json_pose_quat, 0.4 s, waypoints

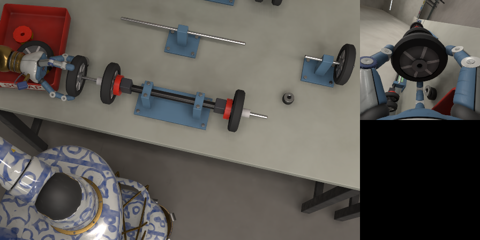R 412 82 85, -3 -100 -7, 4 7 -100, 111, tips 0 -65 147, 54 32 146, -54 31 146. Base. Camera -40 -314 1293, 30 6 -95, 19 -98 0
{"arm": {"position": [0.412, 0.082, 0.085], "rotation": [0.000, 0.024, 0.731, -0.682], "gripper": 0.111, "thumb": [0.000, -0.065, 0.147], "index": [0.054, 0.032, 0.146], "middle": [-0.054, 0.031, 0.146]}, "base": [0.000, 0.000, 0.000]}

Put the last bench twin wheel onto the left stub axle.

{"arm": {"position": [0.413, 0.080, 0.082], "rotation": [-0.011, 0.008, 0.725, -0.689], "gripper": 0.096, "thumb": [0.000, -0.011, 0.136], "index": [-0.010, -0.007, 0.117], "middle": [0.011, -0.006, 0.117]}}
